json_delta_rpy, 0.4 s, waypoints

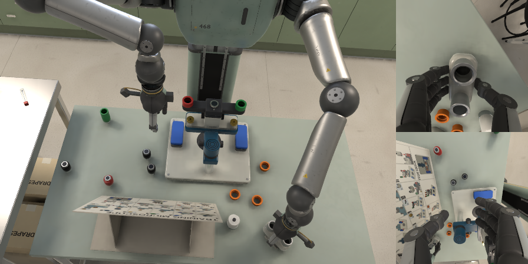R 380 -191 307, 0 1 -100, -100 0 0, 51, tips 0 -35 145, 23 34 147, 0 34 147, -23 33 146. L 646 245 36, 0 -1 -100, 70 -72 0, 41, tips 0 29 144, 23 -30 146, 0 -30 146, -23 -30 146. Base. Camera 983 -72 1182, -54 2 -84, -5 100 5

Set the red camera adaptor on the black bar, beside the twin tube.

{"right": {"position": {"x": 62.7, "y": -111.6, "z": -65.2}, "rotation": {"roll": -0.3, "pitch": -0.3, "yaw": 0.0}, "grip": 0.42, "thumb": {"thumb_x": 0.0, "thumb_y": -0.7, "thumb_z": 0.1}, "index": {"index_x": 0.0, "index_y": 0.4, "index_z": 0.1}, "middle": {"middle_x": 0.0, "middle_y": 0.4, "middle_z": 0.1}, "ring": {"ring_x": 0.0, "ring_y": 0.8, "ring_z": 0.1}}, "left": {"position": {"x": 0.2, "y": -0.4, "z": 0.8}, "rotation": {"roll": -0.1, "pitch": -0.1, "yaw": 0.0}, "grip": 0.22, "thumb": {"thumb_x": 0.0, "thumb_y": -36.8, "thumb_z": -16.8}, "index": {"index_x": 0.0, "index_y": 23.8, "index_z": -7.9}, "middle": {"middle_x": 0.0, "middle_y": 21.6, "middle_z": -6.3}, "ring": {"ring_x": 0.0, "ring_y": 23.9, "ring_z": -7.0}}, "base": {"forward": 0.1, "left": -0.1, "turn_left": 0.0}}
